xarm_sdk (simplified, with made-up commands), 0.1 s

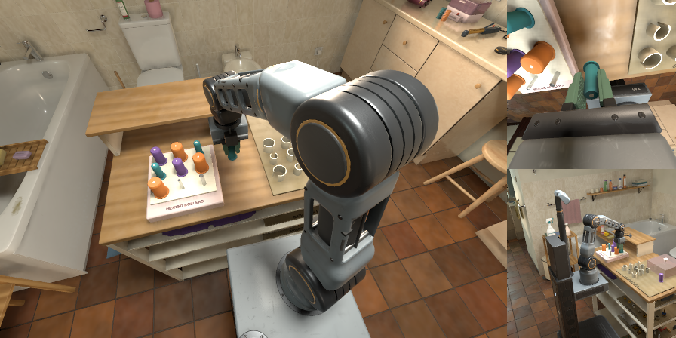R 423 133 150, 0 0 -100, 4 -100 0, 21. Base. Camera 10 152 620, 56 -12 -82, -20 -98 0
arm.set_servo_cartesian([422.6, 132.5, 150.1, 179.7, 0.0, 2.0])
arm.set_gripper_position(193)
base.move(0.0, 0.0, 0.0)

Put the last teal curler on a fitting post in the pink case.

arm.set_servo_cartesian([409.6, 185.4, 155.5, 180.1, 0.1, 2.0])
arm.set_gripper_position(4)
base.move(0.1, 0.0, 0.0)
